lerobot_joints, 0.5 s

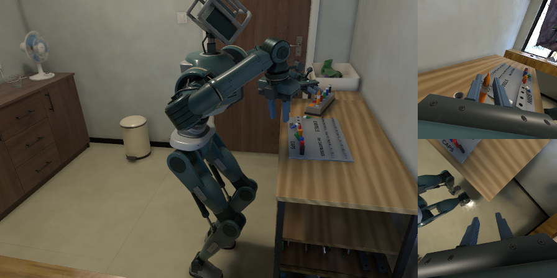R joints 119 75 -86 110 -67 107 -24, 369 -335 1112, 8 15 -99, 91 -42 1, 36. L joints 84 82 -123 63 22 76 -124, 457 488 925, 60 -79 -10, -80 -61 0, 25. Torso joints 352. Base. Camera 488 -1220 1486, -33 83 -45, 93 35 -5
{"right_j1.pos": 118.7, "right_j2.pos": 74.9, "right_j3.pos": -86.1, "right_j4.pos": 109.9, "right_j5.pos": -66.6, "right_j6.pos": 107.4, "right_j7.pos": -23.9, "right_grip.pos": 33, "left_j1.pos": 84.1, "left_j2.pos": 81.6, "left_j3.pos": -122.9, "left_j4.pos": 63.2, "left_j5.pos": 21.8, "left_j6.pos": 75.9, "left_j7.pos": -124.1, "left_grip.pos": 23, "t1.pos": 352.2, "forward.pos": 0.0, "left.pos": 0.0, "turn_left.pos": 0.0}

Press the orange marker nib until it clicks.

{"right_j1.pos": 118.7, "right_j2.pos": 74.8, "right_j3.pos": -86.2, "right_j4.pos": 109.8, "right_j5.pos": -66.6, "right_j6.pos": 107.4, "right_j7.pos": -23.9, "right_grip.pos": 33, "left_j1.pos": 93.2, "left_j2.pos": 96.5, "left_j3.pos": -113.1, "left_j4.pos": 80.1, "left_j5.pos": -10.2, "left_j6.pos": 54.4, "left_j7.pos": -98.2, "left_grip.pos": 26, "t1.pos": 352.2, "forward.pos": 0.0, "left.pos": 0.0, "turn_left.pos": 0.0}
